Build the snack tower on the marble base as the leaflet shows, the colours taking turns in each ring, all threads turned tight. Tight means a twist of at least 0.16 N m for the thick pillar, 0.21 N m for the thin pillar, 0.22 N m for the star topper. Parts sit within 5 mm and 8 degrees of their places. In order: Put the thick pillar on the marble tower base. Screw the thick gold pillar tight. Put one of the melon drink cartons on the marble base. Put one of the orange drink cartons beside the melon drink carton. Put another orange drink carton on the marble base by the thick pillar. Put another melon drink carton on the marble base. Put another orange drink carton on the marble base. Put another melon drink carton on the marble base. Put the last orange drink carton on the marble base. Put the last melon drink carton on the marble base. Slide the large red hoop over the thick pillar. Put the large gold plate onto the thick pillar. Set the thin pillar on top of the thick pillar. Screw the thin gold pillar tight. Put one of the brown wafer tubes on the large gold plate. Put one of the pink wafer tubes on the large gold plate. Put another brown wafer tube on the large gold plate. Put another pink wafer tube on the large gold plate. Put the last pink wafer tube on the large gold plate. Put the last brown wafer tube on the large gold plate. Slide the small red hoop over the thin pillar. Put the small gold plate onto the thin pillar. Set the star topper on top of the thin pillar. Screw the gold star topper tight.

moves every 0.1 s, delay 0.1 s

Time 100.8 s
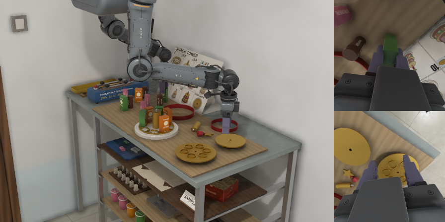C523 R562701676500600500477500403057e473630666 L495721845500600500544500590027e433620800

L501481499e489504497
L501466496500502500500
L501454491500504500500
L501456478500507500500
L502464465500512500500
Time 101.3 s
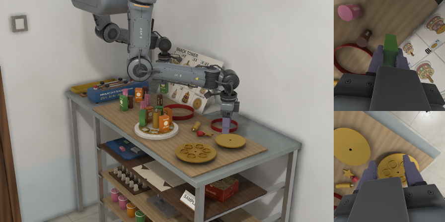C523 R561701676500600500477500403057e473630666 L496704842500600500548500588027e427624796

L503477454500517501500
L504487446500520501500
L505493441499522500500
L505495441499522500500
L505495442500521501500
